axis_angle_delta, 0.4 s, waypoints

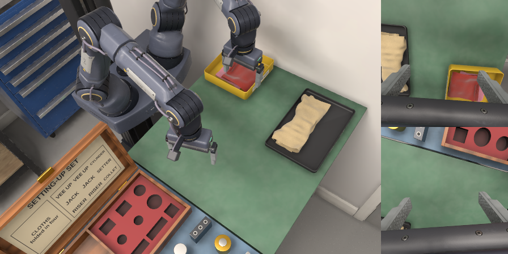R 529 -227 232, 0 -1 -100, -94 -34 0, 110. L 481 89 245, -1 0 -100, -100 0 1, 110. Camera 889 -548 1091, -41 38 -83, 78 62 -10

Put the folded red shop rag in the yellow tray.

done
